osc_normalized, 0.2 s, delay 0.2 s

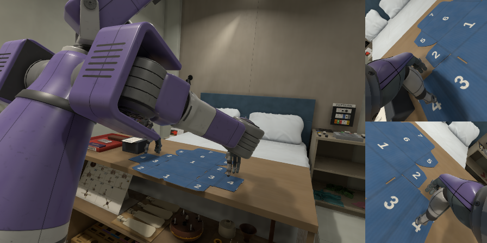R 660 -218 832, -17 -2 -98, 97 14 -18, 78, tips 15 0 125, 21 93 126, 4 93 125, -12 94 122. L 678 247 832, -17 4 -98, -96 20 17, 78, tips 15 -1 124, 21 -93 125, 4 -93 125, -12 -94 122. Base. Camera -242 -463 1192, 86 49 -15, 50 -86 6

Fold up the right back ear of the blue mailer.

[-0.140, 0.000, -0.009, 0.000, -0.008, 0.008, -0.62, 0.000, 0.000, 0.000, 0.000, 0.000, 0.000, 0.000, 0.000, 0.000, 0.000, 0.000, 0.000, -0.164, -0.001, -0.008, 0.000, 0.000, 0.014, -0.62, 0.000, 0.000, 0.000, 0.000, 0.000, 0.000, 0.000, 0.000, 0.000, 0.000, 0.000, 0.000, 0.000, 0.000, 0.000]
